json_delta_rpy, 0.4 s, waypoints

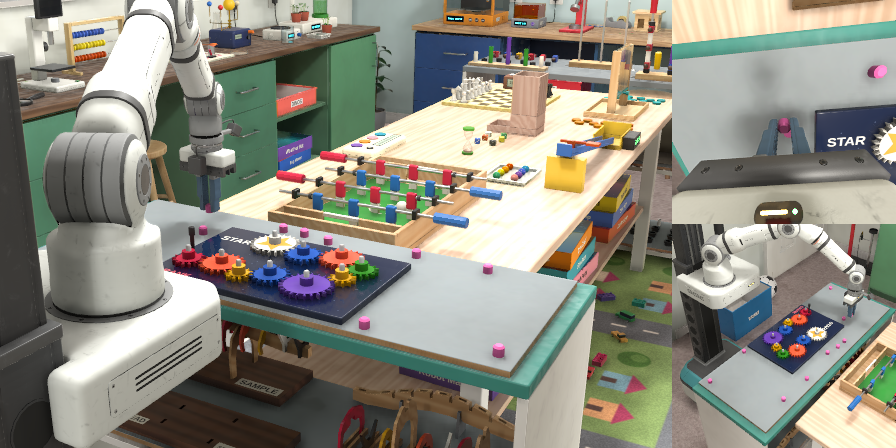R 667 301 65, 1 1 -100, 0 -100 -1, 17. Base. Camera -703 -770 637, 82 46 -34, 49 -87 0

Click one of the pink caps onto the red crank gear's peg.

{"arm": {"position": {"x": -47.2, "y": -25.8, "z": 76.4}, "rotation": {"roll": -0.1, "pitch": 0.1, "yaw": 0.0}, "grip": 0.00}, "base": {"forward": 0.1, "left": 0.0, "turn_left": 0.0}}
